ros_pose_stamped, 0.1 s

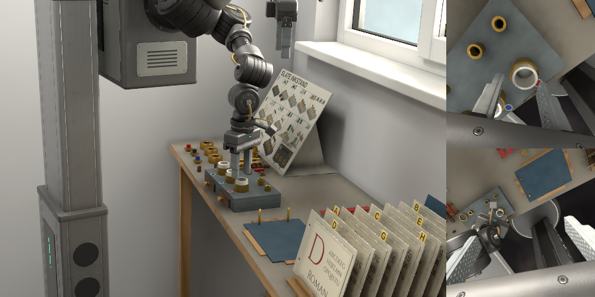R 381 -136 457, 0 0 -100, -45 -89 0, 110. L 363 11 94, 0 0 -100, -92 -40 0, 44. Base. Camera -502 -1456 701, 46 84 -30, 88 -47 3
right_pose: {position: {x: 0.3805, y: -0.1364, z: 0.4567}, orientation: {x: -0.972, y: 0.233, z: -0.001, w: 0.001}}
right_gripper: {position: 0.1100}
left_pose: {position: {x: 0.3630, y: 0.0108, z: 0.0944}, orientation: {x: 0.837, y: -0.547, z: 0.003, w: 0.000}}
left_gripper: {position: 0.0437}
base: {forward: 0.0000, left: 0.0000, turn_left: 0.000}

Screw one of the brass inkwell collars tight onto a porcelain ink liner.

right_pose: {position: {x: 0.3805, y: -0.1357, z: 0.4566}, orientation: {x: -0.972, y: 0.233, z: -0.001, w: 0.001}}
left_pose: {position: {x: 0.3733, y: 0.0454, z: 0.1052}, orientation: {x: 0.878, y: -0.479, z: 0.003, w: 0.000}}
left_gripper: {position: 0.0647}
